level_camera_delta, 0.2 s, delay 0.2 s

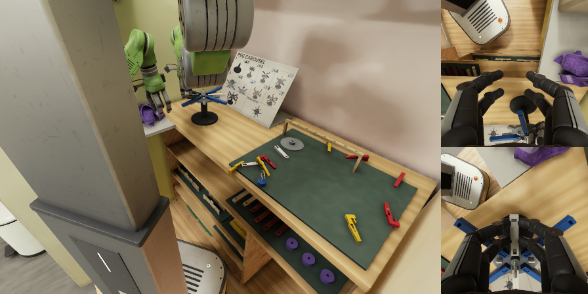R -163 416 991, 0 100 -1, -12 1 99, 8, tips 18 -12 145, 18 12 145, -18 12 145, -18 -12 145. L -246 402 807, 9 99 7, -62 0 79, 38, tips 18 27 147, 18 -27 147, -18 -27 147, -18 27 147. Base. Camera 558, 0 60 80, 100 0 0

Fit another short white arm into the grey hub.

R499502500500500500492t501507497i500491496m500490496r500509496 L500500500t500500500i500500500m500500500r500500500 B500500500
